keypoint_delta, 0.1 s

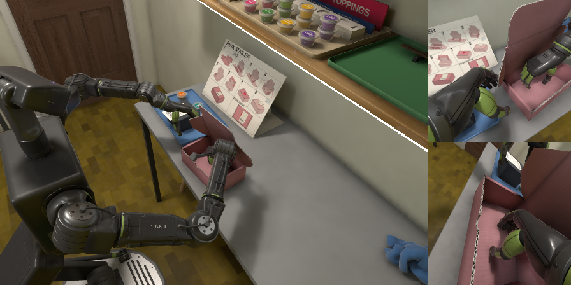R -1 957 883, 3 100 1, -24 0 97, 52, tips 15 14 125, 21 80 125, 4 80 125, -12 81 121, -27 82 109. L -102 863 1005, 29 88 -37, -91 14 -39, 64, tips 15 -8 124, 20 -88 125, 4 -85 125, -13 -85 121, -28 -88 110. Base. Camera 1775, 0 68 73, 100 0 0

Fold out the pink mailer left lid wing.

R500513500499500503501501495t498507499i500509500m500500500r500500500l500500500 L505498480504499501496500498t500500500i502506500m499500500r500500500l500500500 B500500500
